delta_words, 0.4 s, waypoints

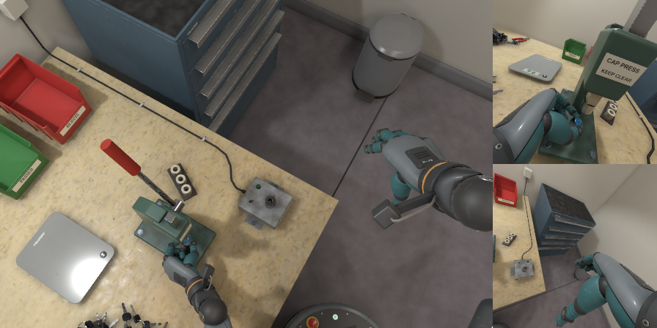R 225 645 225, 0 100 0, -24 0 97, 96, tips 15 -12 123, 21 106 124, 4 106 125, -13 107 122, -28 104 102. L -165 1071 202, 8 58 81, 99 0 -10, 4, tips 15 -32 124, 16 -57 125, 6 -44 72, -10 -40 63, -21 -39 57. Camera 1128, 0 93 36, 100 0 0

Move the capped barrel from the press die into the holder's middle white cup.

R down 1 tipaway 0 L up 16 near 2 close 4t502491498i501507498m500500495r500500495l500499496
